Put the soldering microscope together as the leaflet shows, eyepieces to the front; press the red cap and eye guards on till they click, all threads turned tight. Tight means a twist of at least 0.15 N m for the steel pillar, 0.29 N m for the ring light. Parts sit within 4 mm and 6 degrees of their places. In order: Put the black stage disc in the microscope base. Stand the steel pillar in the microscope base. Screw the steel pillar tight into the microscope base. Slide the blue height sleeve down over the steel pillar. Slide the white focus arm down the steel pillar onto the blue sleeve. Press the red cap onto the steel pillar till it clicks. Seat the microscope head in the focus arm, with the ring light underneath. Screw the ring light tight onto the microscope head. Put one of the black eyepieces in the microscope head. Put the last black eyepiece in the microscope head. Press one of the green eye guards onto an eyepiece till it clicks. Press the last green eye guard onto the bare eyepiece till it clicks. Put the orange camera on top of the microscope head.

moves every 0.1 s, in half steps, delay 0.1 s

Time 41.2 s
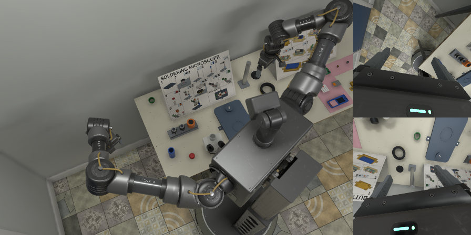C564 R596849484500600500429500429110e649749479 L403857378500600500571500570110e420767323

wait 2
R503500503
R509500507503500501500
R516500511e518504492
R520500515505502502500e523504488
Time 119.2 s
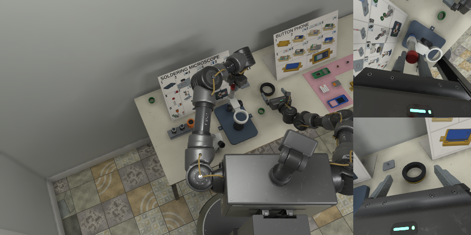C564 R617909485477539589597500525110e671835399 L555858464500600500562500421031e516770419

R499500503
hold
hold
hold
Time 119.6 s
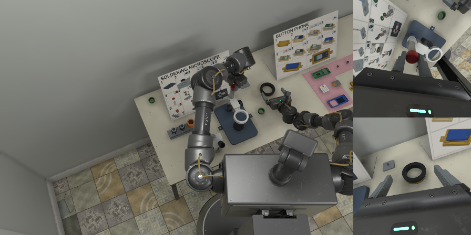C564 R617909485477539589597500525110e671835399 L555858464500600500562500421031e516770419

hold
L497504499498500501500
L497508499496500502500
L497512499
L499510498
L499510498
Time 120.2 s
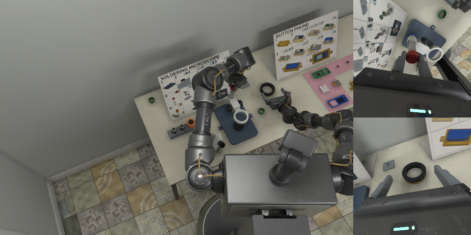C564 R617909485477539589597500525110e671835399 L554860464499600499562499421031e517771419

L500510500
L500512500
L500512500
L500512500
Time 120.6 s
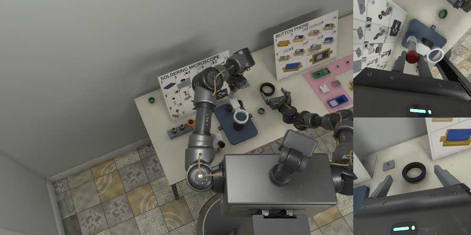C564 R617909485477539589597500525110e671835399 L554862464499600499562499421031e517773420

L500510500
hold
L499500498
hold
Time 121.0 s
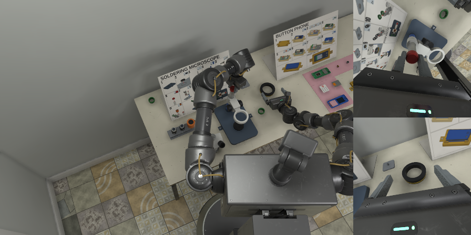C564 R617909485477539589597500525110e671835399 L554863464499600499562500421031e517774420

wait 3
L500500500
L500502500
L500506500
L499512498
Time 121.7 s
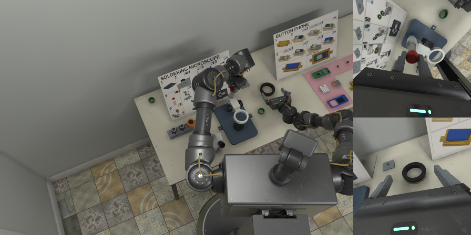C564 R617909485477539589597500525110e671835399 L554863464499600499562499421031e517773420

L499516498
L500520500
L500526500
L499530498
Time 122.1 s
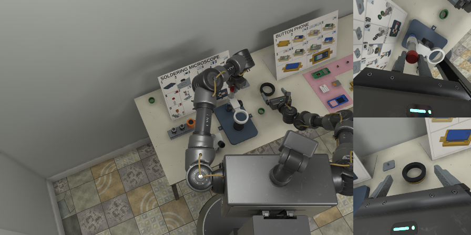C564 R617909485477539589597500525110e670835399 L554863464499600499562500421031e517774420

L499502503500500500500
L498502501498500501500
hold
L500502500
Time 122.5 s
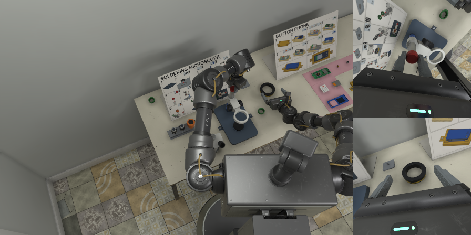C564 R617909485477539589597500525110e671835399 L554863464499600499562500421031e517774420

hold
hold
R497514512 L499502498500500500512
R495526524
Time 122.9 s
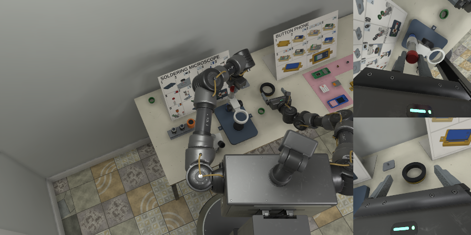C564 R617909485477539589597500525110e671835399 L554863464499600499562500421031e517774420

R491536530
R491536530
R490536528
R493532529
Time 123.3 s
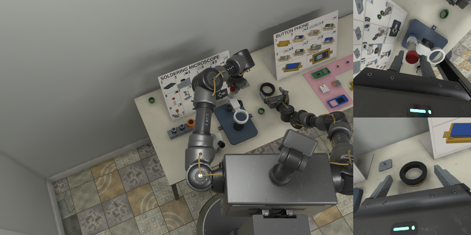C564 R616915491477539589597500525110e663840399 L554864464499600499562500421043e517774420

R493526529
R492516527
R495508518
hold
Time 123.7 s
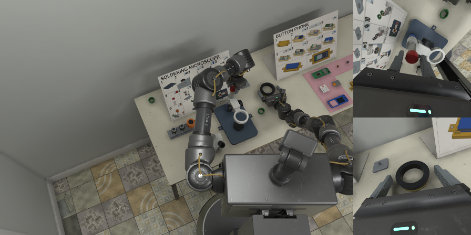C564 R614920496477539589597500525110e651846398 L554864464499600499562500421043e517774420

hold
R502498499500500500465
hold
hold
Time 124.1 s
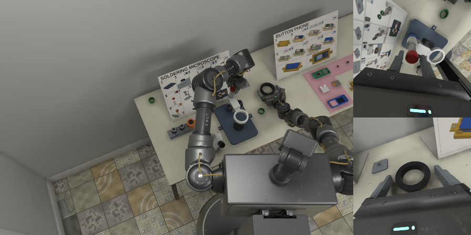C564 R614921497477539589597500525110e649847397 L554863464499600499562500421043e517774420

hold
hold
hold
hold
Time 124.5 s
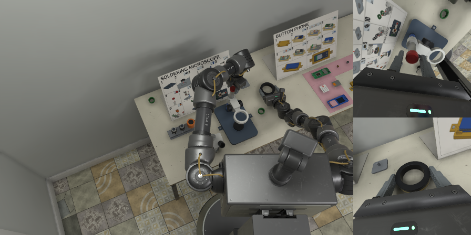C564 R614921497477539589597500525085e650846398 L554864464499600499562500421043e517774420

hold
R499476498 L500478500
R500452500 L499454498498504501540
R501438502 L495434489497512499540
R499448498 L489434474495526498540
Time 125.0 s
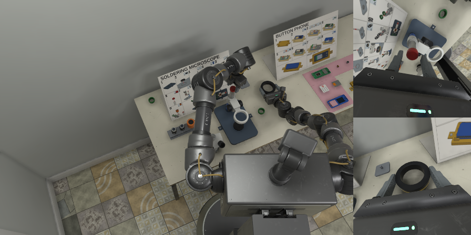C564 R614915497477539589597500525085e655843400 L554858464499600499560500420054e517771420

R499468498 L474450455491546495540
L464474437491564493534
L455500422487578490500e420470491
R498498501 L451516412485588487500e419476489
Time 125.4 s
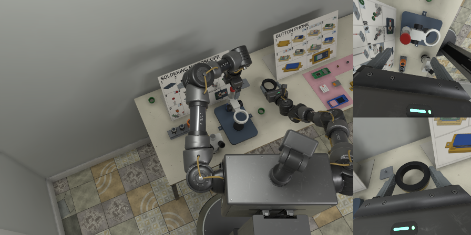C564 R614909497477539589597500525085e661837402 L549850454501600494530494405109e507762418

L451532408487590484500
L451546408488590481500
L451560408487590480500
L450568411488590477500
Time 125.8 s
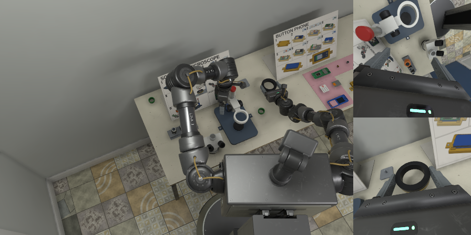C564 R614909497477539589597500525085e661837402 L539857436505598483468486406109e491760416

L449578409489590474500
L453580412490586472500
L459576422491574474500e450560496
L465566435494562476500e458558494
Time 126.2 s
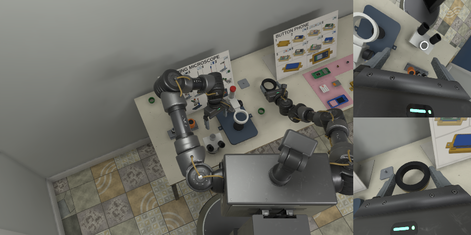C564 R614909497477539589597500525085e661837402 L530872418508596472419490443109e479768415

L475550452497546484500
L482534469499530487500
L493518484499516494500
L498506495
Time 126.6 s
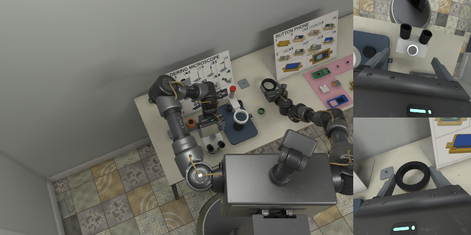C564 R614909497477539589597500525085e661837402 L525881410511594467405500469109e473777414

hold
hold
hold
L502516495e498522501
L506534489e496546502
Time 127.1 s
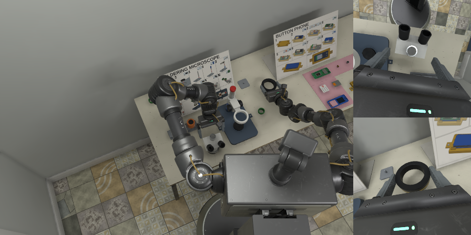C564 R614909497477539589597500525085e661837402 L525882409510594467405500470109e472778414

L508548483
L506550484
L505550482
L505546482
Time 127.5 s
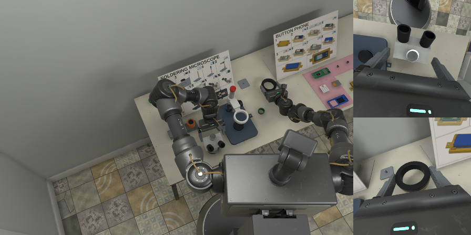C564 R614909497477539589597500525085e661837402 L526890407510594467405500470109e472787415

L506542484
L505534487
L501520493
hold
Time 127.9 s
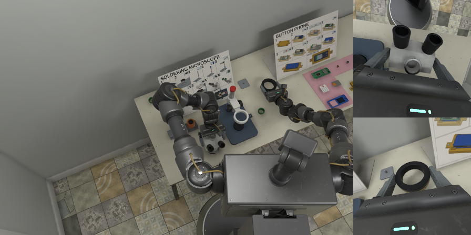C564 R614909497477539589597500525085e661837402 L528898404510594467405500470109e474794415

L500500500
L500500500500498500475
hold
hold
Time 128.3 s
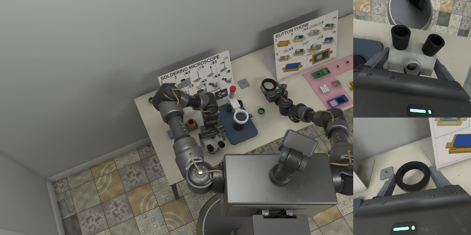C564 R614909497477539589597500525085e661837402 L528899403510594467405500469109e474795415

hold
hold
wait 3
L500478500
L501454502
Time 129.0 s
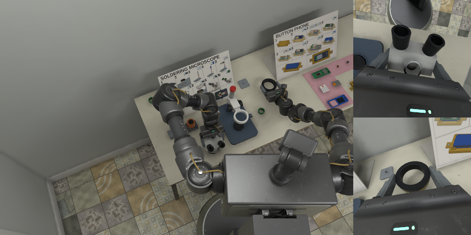C564 R614909497477539589597500525085e661837402 L528899403510594467405500469098e474795415

L507426506
L514410507
L522404515e507426501
L528406520500498500500
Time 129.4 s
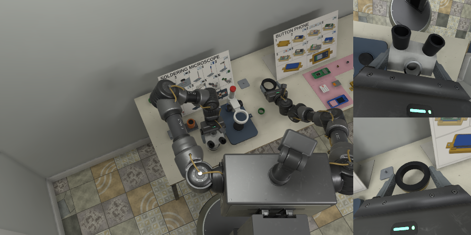C564 R614909497477539589597500525085e661837402 L529886405510594467405500469098e472787415

L531412526
L534414527
L537416530502498499500
L540420531
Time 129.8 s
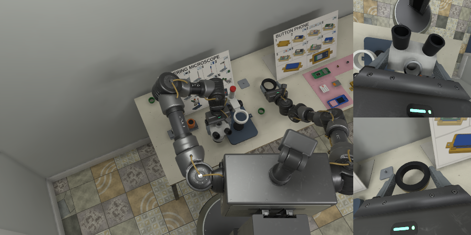C564 R614909497477539589597500525085e661837402 L535869410510594467405499468098e476774415

L546424535502498499500
L550430539500498500500
L558440547500496500500
L562454552500496500500
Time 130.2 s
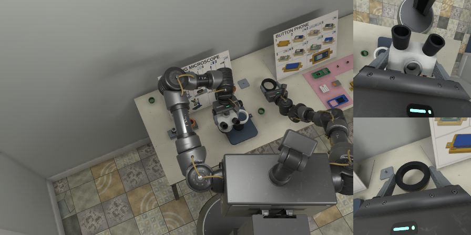C564 R614909497477539589597500525085e661837402 L544855417511594468406499466098e483765416

L567476554502496499500
L570494555502496499500e584500512
L567514554503496501500e584512512
L561526550503496501500e583522510
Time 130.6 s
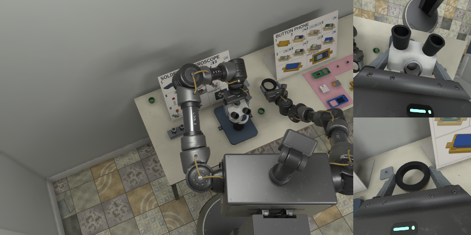C564 R614909497477539589597500525085e661837402 L557852428511594469407499464098e497762418

L547530538e564526507
L532522528e545524504
R499498498502500499500 L515510513500498500500e522512501
Le511502500
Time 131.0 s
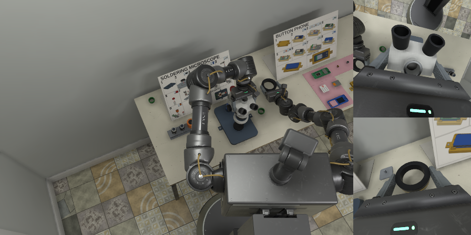C564 R614910497477540589597500525085e661837402 L566858436511595470407499462098e511767419

hold
hold
hold
hold
L499494498
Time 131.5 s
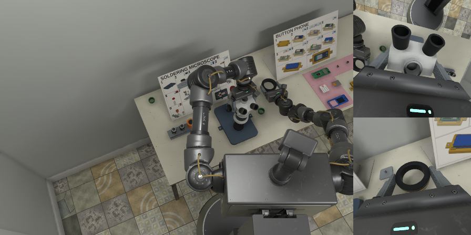C564 R614910497477539589597500525085e660837402 L566859436511595470408499462098e512768419

L498496496499500498500
L499500494499502498500
L500504496499504498500
L500506496
